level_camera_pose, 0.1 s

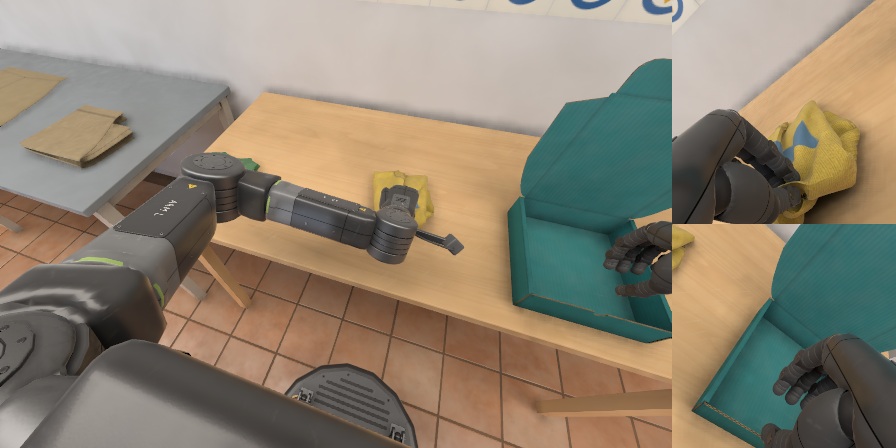R 413 363 168, 0 100 0, 32 0 95, 26, tips 15 26 124, 21 68 125, 4 67 126, -13 67 122, -28 70 109. L 150 497 392, 11 93 35, -30 37 -88, 0, tips 14 -39 125, 20 -53 126, 4 -52 126, -13 -47 122, -28 -49 109. Base. Head 18 51. Camera 565, -1 80 60, 100 2 0
R603591292500600500532500595026t500500500i500500500m500500500r500500500l500500500 L538624348511593535470537412000t500500500i500500500m500500500r500500500l500500500 B500500500 E500500

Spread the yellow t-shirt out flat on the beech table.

Rm500501500l500499500 L537626346511594532470534411000t505467484i499520491m501510494
